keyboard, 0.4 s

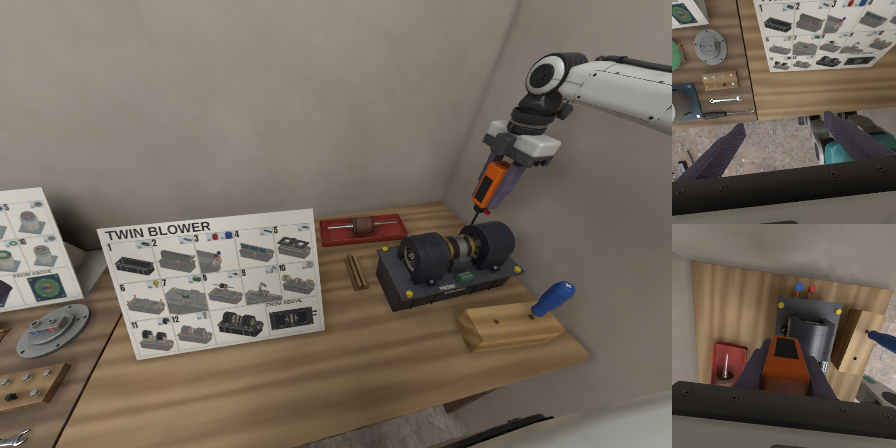R 374 323 459, -1 100 1, 20 1 -98, 42. L -375 175 88, 0 100 0, 97 0 25, 128. Base. Camera 563, 0 67 75, 100 0 0

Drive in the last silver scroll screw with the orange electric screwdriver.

R> f2 x10
